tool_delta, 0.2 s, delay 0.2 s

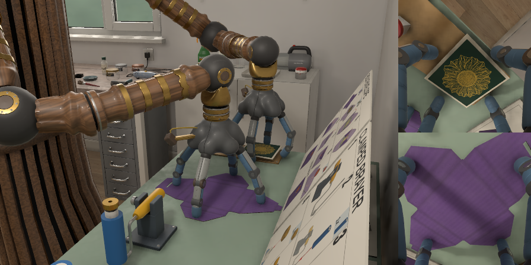R 32 459 849, 0 100 0, 44 0 90, 195, tips 0 -110 179, 110 0 179, 0 110 179, -110 0 179. L 169 450 1075, 0 100 0, 44 0 90, 119, tips 0 69 179, 70 0 179, 0 -70 179, -70 0 179. Base. Camera 475, -1 35 94, 100 2 0

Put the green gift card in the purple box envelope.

R501500509500500500500t500500500i499500500m500500500r500500500 L499500505500500500501t500500500i501500500m500500499r499500500 B500500500
